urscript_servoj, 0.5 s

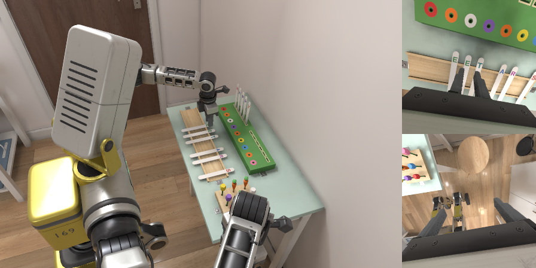R joints -11 115 35 127 122 -92 48, 298 -286 261, 0 0 -100, 0 -100 0, 110. L joints 82 59 -86 90 85 -84 28, 489 331 77, 6 -1 -100, -7 -100 1, 23. Torso joints 349. Base. Camera 114 -502 947, 26 64 -72, 93 -37 1
servoj([-0.1946, 2.0014, 0.6058, 2.2230, 2.1373, -1.5989, 0.8354]) # right
rq_move(0) # right
servoj([1.4348, 1.0270, -1.5014, 1.5761, 1.4762, -1.4644, 0.4808]) # left
rq_move(202) # left
set_torso([0.349])
set_base([0.000, 0.000, 0.0000])

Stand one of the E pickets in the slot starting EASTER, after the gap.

servoj([1.4027, 0.9283, -1.5350, 1.4093, 1.5567, -1.6206, 0.4119]) # left
